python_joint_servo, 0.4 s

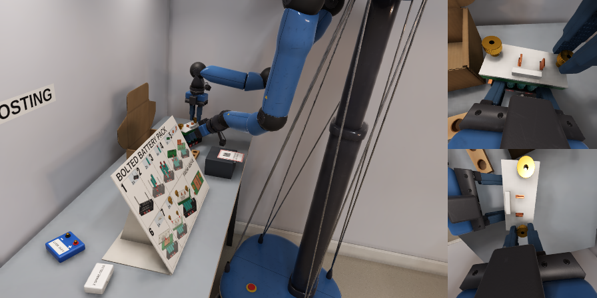R joints -17 22 73 0 -96 -78, 547 -69 116, 0 0 -100, 100 9 0, 23. L joints -37 1 74 -44 -34 58, 524 -13 48, 78 -11 -61, -13 -99 0, 62. Torso joints 804. Base. Camera -141 1166 652, 35 -83 -44, -90 -43 10
right.servo_j([-0.305, 0.386, 1.281, 0.000, -1.671, -1.358])
right.gripper.move(0.023)
left.servo_j([-0.649, 0.015, 1.284, -0.766, -0.597, 1.011])
left.gripper.move(0.062)
torso.move(0.804)
base.move(0.000, 0.000, 0.000)

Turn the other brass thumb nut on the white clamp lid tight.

right.servo_j([-0.306, 0.387, 1.278, 0.002, -1.668, -0.442])
right.gripper.move(0.021)
left.servo_j([-0.648, 0.016, 1.282, -0.765, -0.596, 1.009])
left.gripper.move(0.058)
